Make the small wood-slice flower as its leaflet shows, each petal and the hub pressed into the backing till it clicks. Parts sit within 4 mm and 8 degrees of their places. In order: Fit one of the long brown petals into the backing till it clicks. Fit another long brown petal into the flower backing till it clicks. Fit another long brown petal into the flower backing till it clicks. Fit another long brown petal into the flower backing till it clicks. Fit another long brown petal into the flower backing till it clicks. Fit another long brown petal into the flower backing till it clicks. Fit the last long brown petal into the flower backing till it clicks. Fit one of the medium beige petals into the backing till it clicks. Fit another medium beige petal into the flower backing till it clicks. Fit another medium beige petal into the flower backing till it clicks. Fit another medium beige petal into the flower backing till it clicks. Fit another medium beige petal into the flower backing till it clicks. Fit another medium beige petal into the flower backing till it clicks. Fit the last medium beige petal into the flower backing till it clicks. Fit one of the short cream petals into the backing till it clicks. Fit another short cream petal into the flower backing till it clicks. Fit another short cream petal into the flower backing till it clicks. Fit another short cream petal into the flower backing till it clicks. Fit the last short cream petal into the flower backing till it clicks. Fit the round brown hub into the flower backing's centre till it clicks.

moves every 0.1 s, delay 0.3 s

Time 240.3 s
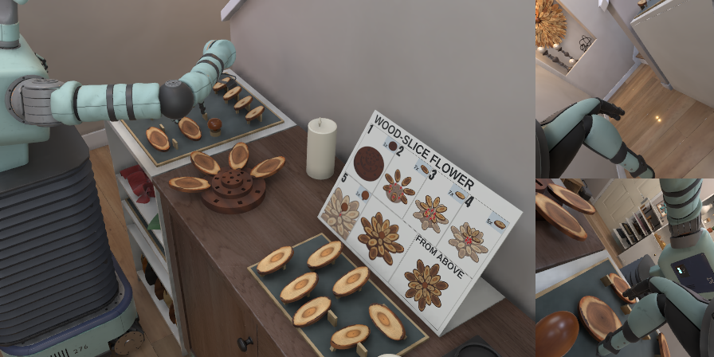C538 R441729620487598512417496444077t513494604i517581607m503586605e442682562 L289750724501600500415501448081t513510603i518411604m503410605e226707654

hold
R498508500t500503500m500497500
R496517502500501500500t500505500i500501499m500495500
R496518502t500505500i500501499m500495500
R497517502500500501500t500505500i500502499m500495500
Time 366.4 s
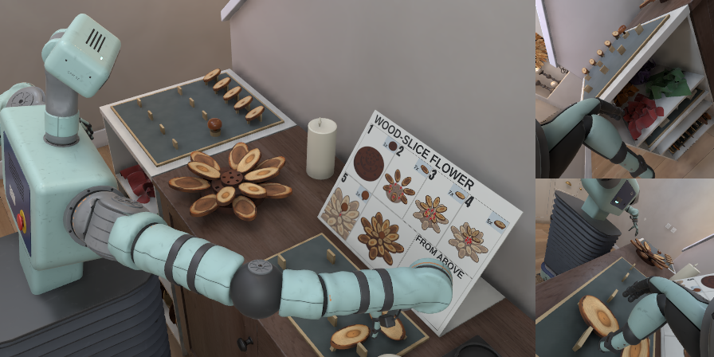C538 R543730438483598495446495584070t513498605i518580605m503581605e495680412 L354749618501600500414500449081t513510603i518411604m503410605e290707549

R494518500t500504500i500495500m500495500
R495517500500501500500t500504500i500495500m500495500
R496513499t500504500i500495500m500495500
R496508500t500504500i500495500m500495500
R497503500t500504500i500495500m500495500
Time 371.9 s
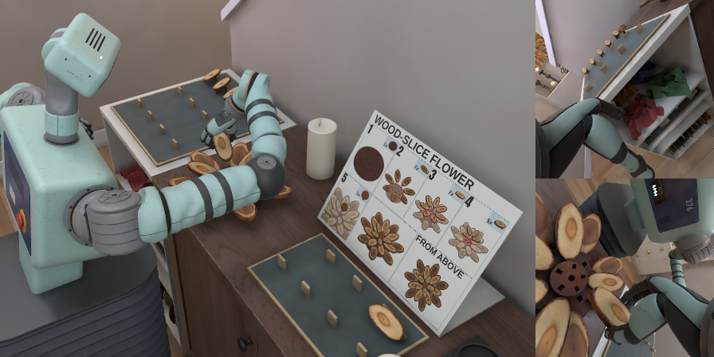C538 R467720571497591542406512467038t513511605i517562605m504561605e496686492 L354750619501600500414500449081t513510603i518411604m503410605e290707549

hold
hold
R500499499
hold
hold
hold
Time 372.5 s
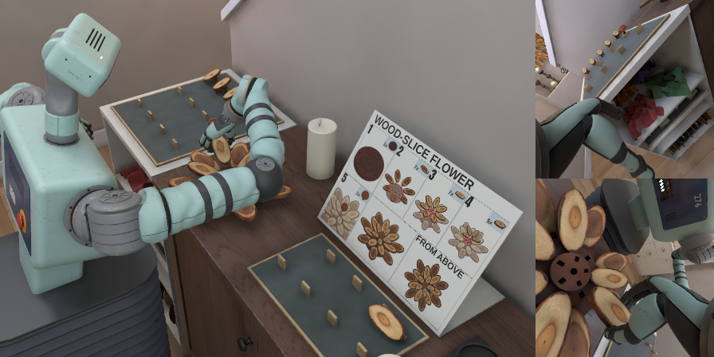C538 R466722572496590543407512467038t513511605i517562605m504561605e495687492 L354750619501600500414500449081t513510603i518411604m503410605e290707549

hold
hold
R500498497
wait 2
R500499499
hold
R500499499
R500505499
R500510499
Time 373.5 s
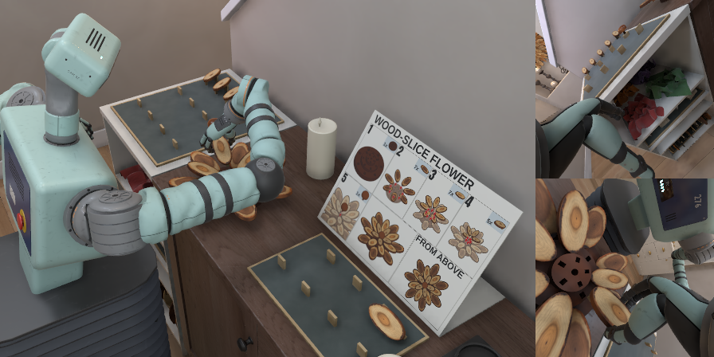C538 R467722572496590543407512467038t513511605i517562605m504561605e495687492 L354750619501600500414500449081t513510603i518411604m503410605e290707549

R500509499t501523495i501484496m499491497
R500506499
R499503499
hold
R498499497500501500500
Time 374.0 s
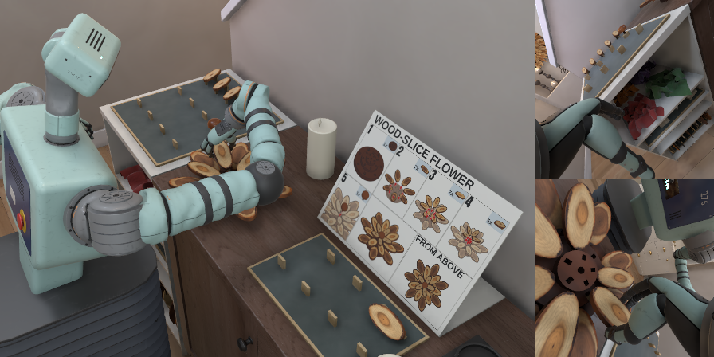C538 R467727572496590543407512467038t512511604i519562605m503561605e495690492 L354750619501600500414500449081t513510603i518411604m503410605e290707549

R498499495500502500500
R498499495500503500500
R499499497500504501500
R501500500498502505500
R503502502496498508500
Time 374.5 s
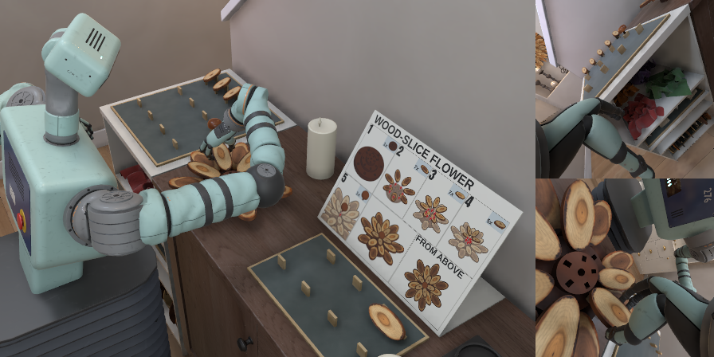C538 R466727571498590543406512469038t511511604i520562605m502561605e496691490 L354750618501600500414500449081t513510603i518411604m503410605e290707549

R504504504494496509500
R504504505493496509500
R503504504493497506500
R502504502495498503500t502524495m501492498
R501502500498499501500
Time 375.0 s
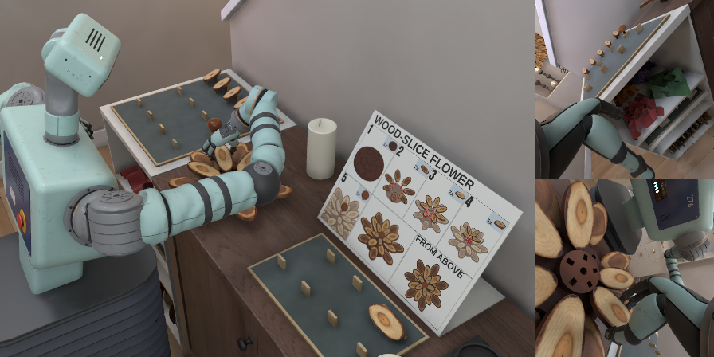C538 R467730573484592535406496466038t512511604i520562605m502561605e492691496 L354750619501600500414500449081t513510603i518411604m503410605e290707549

hold
hold
R501499499500500500500t501518497i498488498m501494498
Rt500506500i499496500m500498500
Rt500499500i501500500m500501500
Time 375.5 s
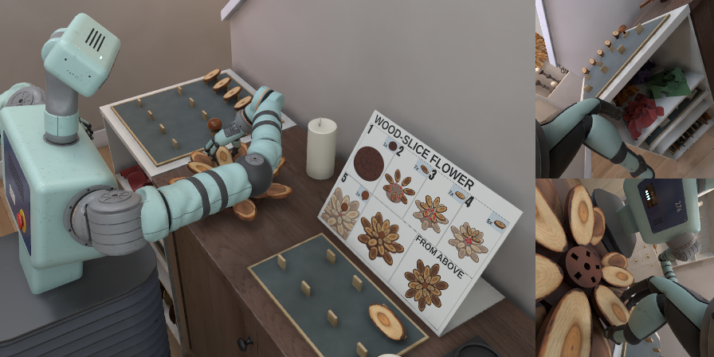C538 R468731573480593530407491465038t514511604i519562605m502561605e490691500 L354750618501600500414501449081t513510603i518411604m503410605e290707549

Rt500498500i501501500m500501500
Ri501501500m500502500
Rt499498500i500502500m500502500
Rt499495500i500506500m500507500
Rt499495500i499509500m500509500
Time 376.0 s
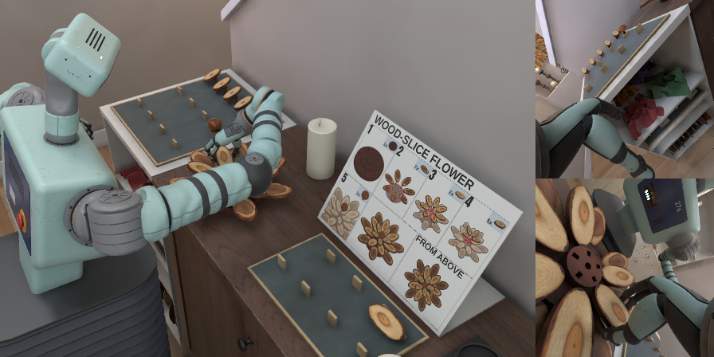C538 R468731573480593529407491465043t514509604i520565606m502563606e489691500 L354750619501600500414500449081t513510603i518411604m503410605e290707549

Rt499498500i499506500m501507500
Ri498503500
Rt500501500
Rt500501500
R499497498
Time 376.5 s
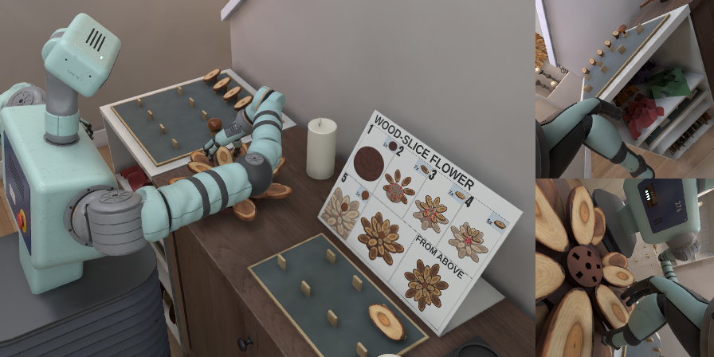C538 R468731573480593529407491465055t513505605i518573606m503572606e490691500 L354750619501600500414500449081t513510603i518411604m503410605e290707549

R499494498
R501491498500501499500
R506488494500503493500
R512487489501504487500
R518490485501504484500
R520494483500505484500
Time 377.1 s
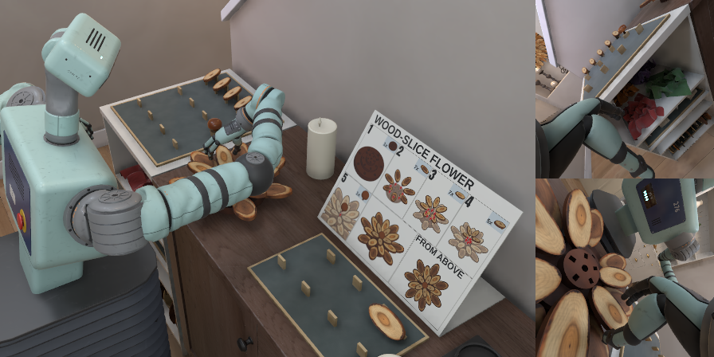C538 R469728572485594530406495467054t513506605i518573606m503572606e491688498 L354750619501600500414500449081t513510603i518411604m503410605e290707549

R515502486500505485500
R509509491501504485500
R504509495500503491500
R501507497
R500508498
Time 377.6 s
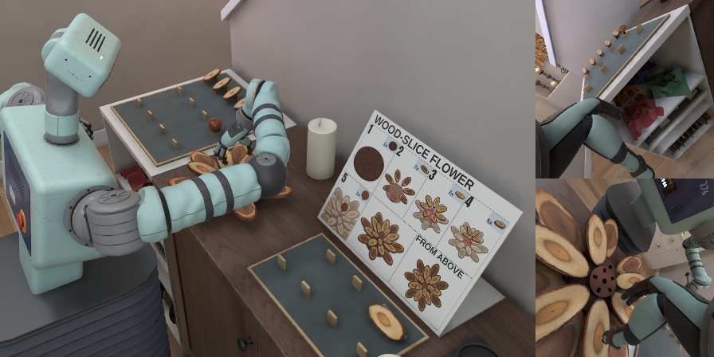C538 R479728566517594531406525476054t513506605i518573606m503572606e497683489 L354750618501600500414500449081t513510603i518411604m503410605e290707549

R501511499m500501500
R502511500i502502500m500502500
Ri502503500
Ri502504500m500503500
Ri503505500m500504500
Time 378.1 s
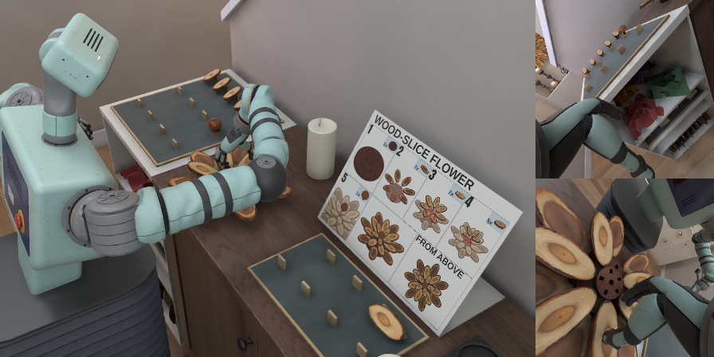C538 R479730565517594530406525477052t513506605i516570605m503570605e497684488 L353750618501600500414501449081t513510603i518411604m503410605e290707549

R502506500t500499500i503507501m500506501
R501494500t500493500i504514501m501513501
R502482496500500500500t500492500i505517500m501515500
R507475484499500501500i502510499m500510499
R514478471498499501500i499500500m500501500
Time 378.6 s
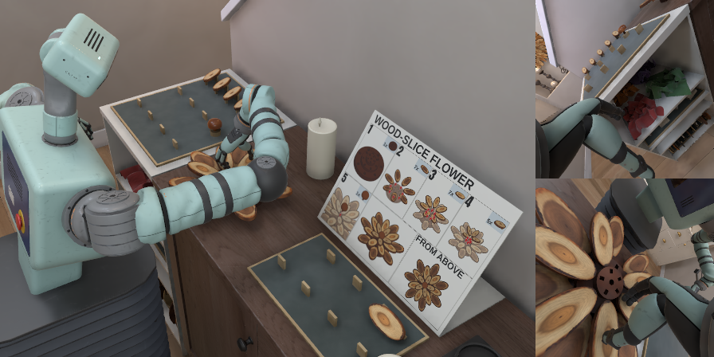C538 R479729565517594530406525477059t513504605i518575606m503575605e498684489 L354750619501600500414500449081t513510603i518411604m503410605e290707549

R522487460498498501500i498496501m499497501
R528495454497498502500
R529499453496498502500m500498500
R529499453495498502500i499499500
R529498452495498502500
